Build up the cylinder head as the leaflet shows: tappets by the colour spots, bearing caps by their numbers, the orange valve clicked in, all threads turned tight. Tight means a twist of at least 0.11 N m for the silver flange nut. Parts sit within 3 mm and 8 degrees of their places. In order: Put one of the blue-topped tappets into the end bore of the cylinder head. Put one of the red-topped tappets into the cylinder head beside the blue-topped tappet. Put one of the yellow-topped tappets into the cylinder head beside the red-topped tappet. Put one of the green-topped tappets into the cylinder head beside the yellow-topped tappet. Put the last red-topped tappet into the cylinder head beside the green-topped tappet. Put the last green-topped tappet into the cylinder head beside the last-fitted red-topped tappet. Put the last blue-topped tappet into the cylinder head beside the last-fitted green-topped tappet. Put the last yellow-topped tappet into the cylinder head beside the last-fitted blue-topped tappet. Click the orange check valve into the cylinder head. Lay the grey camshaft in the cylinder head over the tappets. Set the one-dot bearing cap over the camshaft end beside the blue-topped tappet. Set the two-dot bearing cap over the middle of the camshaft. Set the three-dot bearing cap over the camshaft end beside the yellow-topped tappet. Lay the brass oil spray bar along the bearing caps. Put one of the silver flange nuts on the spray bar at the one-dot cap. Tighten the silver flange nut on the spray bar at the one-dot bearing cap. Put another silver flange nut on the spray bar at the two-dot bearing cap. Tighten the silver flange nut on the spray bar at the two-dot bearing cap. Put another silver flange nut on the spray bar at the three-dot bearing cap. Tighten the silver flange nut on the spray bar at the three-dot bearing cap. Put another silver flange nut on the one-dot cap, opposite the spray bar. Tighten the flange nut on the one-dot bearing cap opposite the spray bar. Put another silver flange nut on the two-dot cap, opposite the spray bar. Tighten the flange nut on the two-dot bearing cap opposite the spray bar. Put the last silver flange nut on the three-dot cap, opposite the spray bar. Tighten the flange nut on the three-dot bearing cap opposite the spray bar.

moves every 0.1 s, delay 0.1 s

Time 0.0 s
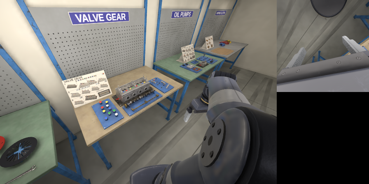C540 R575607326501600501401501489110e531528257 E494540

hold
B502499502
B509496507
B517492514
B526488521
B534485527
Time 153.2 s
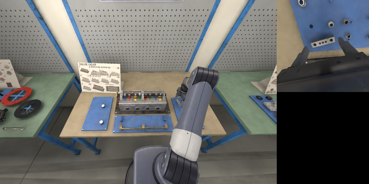C548 R594685391500600499523500403088e569570333 E500548

R500511499
R500507499
hold
hold
R499499499501500500460
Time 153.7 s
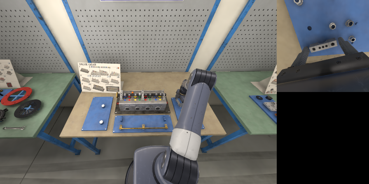C548 R594690391500600500522500403088e570573334 E500548

R499500499501500500460
R500499499500500500460
R500499499500500500460
R500499499500500500490
R500499499500500500490
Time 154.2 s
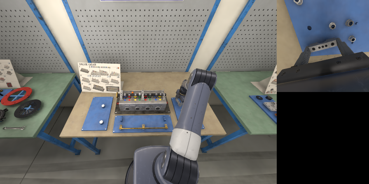C548 R594690391500600500522500403075e570573334 E500548

R500499500500500500490
hold
R500499499
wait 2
R499488499
R497475499
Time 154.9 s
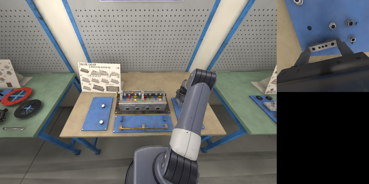C548 R594690391499600500522500403075e570573334 E500548

R490463499500501500500
R481458498500502500500
R473457498500504500500
R468459498500505500500
R465459498500505500500
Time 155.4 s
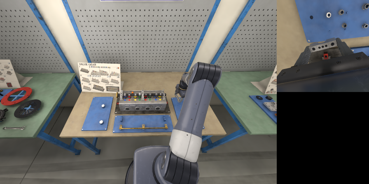C548 R586671390500600500519501402075e563560328 E500548

R465460498499505500500
R465460498499505500500
R465462498500505500500
R463469497500505501500
R462480497500505501500
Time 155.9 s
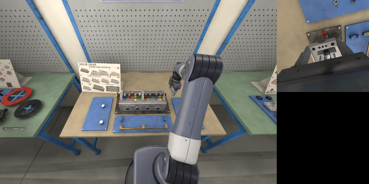C548 R567650390501600500509500400075e551547319 E500548

R469493498500504500500
R480503499500503500500
R490504499
hold
hold
